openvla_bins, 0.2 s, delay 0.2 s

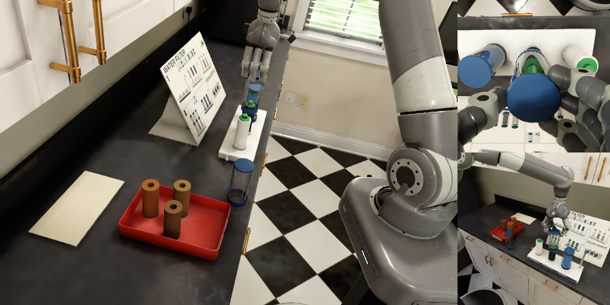R 92 -267 1134, -13 79 60, -28 55 -79, 52, tips 0 -39 175, 30 23 178, 0 37 178, -30 17 177. Camera 1640, 14 -79 -60

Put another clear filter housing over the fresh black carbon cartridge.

124 147 142 130 116 119 63 128 128 128 128 127 128 128 128 128 128 129 129
